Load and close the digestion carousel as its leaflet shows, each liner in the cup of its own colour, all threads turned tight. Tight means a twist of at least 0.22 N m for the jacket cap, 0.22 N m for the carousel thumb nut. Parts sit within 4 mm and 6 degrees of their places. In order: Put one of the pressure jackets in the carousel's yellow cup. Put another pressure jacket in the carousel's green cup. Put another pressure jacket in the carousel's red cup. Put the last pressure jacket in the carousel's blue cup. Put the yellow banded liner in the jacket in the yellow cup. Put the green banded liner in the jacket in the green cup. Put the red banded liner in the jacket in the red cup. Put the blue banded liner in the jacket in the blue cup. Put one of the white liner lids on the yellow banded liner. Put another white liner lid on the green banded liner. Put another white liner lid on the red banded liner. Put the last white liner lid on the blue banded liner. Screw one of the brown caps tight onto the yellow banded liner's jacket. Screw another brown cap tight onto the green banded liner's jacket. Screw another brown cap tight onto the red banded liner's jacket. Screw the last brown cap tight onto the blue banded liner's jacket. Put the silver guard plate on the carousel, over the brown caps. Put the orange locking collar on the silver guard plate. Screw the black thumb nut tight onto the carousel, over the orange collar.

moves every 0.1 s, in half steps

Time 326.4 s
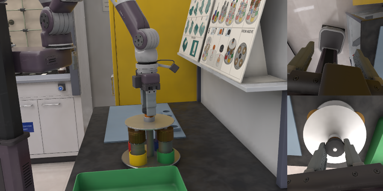C513 R500566484500600500531500405040e464458515 L393551659500600501595500470094e363439629

hold
R500500502500508500500
R500500502500516500500
R500500502502518500500
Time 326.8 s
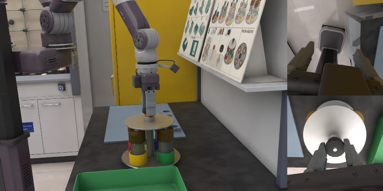C513 R500566484500600500524500403040e464458515 L393551659500600501595500470094e363439629

R500500502502516500500
hold
hold
R498500500500514500500
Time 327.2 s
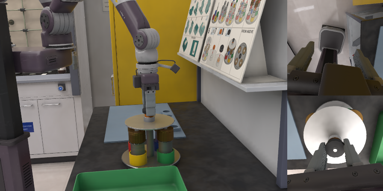C513 R500566484500600500518500402039e464458515 L393551659500600501595500470094e363439630

R498500500500524500500
R498500500500528500500
R498500500500526500500
R498500500500516500500
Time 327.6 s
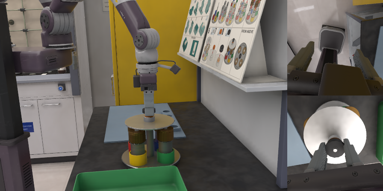C513 R500566484500600500501500400039e464458515 L393551659500600501595500470094e363439630

R498500500500508500500
hold
hold
R498500500500504500516
hold
